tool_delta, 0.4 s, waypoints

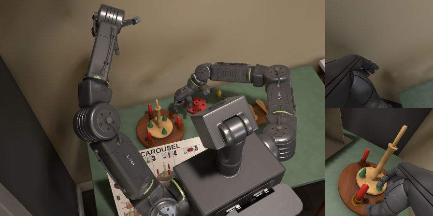R 6 1315 954, -2 96 -27, -99 -5 -10, 25, tips 12 14 105, 13 65 105, 5 37 62, -8 34 55, -18 33 50. L -220 852 896, 0 100 0, 48 0 -88, 81, tips 13 10 103, 18 -89 104, 3 -90 105, -11 -90 102, -24 -88 86. Base. Camera 1439, -5 80 59, 100 6 0

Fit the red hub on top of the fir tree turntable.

R412431515503474508501t500500500i500500500m500500500r500500500l500500499 L501500500 B500500500
